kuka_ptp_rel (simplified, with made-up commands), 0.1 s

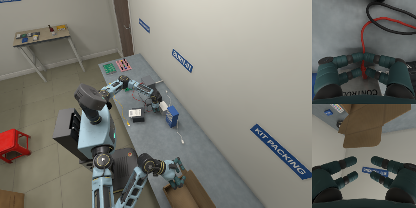R joints 71 92 -38 134 66 -86 -42, 463 -388 393, 77 -28 -58, 24 96 -14, 25, tips 19 -20 109, 19 20 109, -19 20 109, -19 -20 109. L joints 66 57 -81 95 76 -80 -47, 481 291 27, 0 1 -100, -9 100 1, 0, tips 19 4 108, 19 -7 108, -19 -11 108, -19 10 108. Torso joints 686. Base. Camera 281 -506 1146, 16 61 -78, 97 -23 2

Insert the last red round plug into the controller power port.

R: PTP_REL {A1 -0.03, A2 -0.09, A3 -0.02, A4 -0.06, A5 -0.07, A6 -0.02, A7 -0.02}
R: GRIP(25.1)
L: PTP_REL {A1 -0.01, A2 -0.07, A3 0.01, A4 -0.11, A5 0.00, A6 -0.01, A7 -0.05}
L: GRIP(0.3)
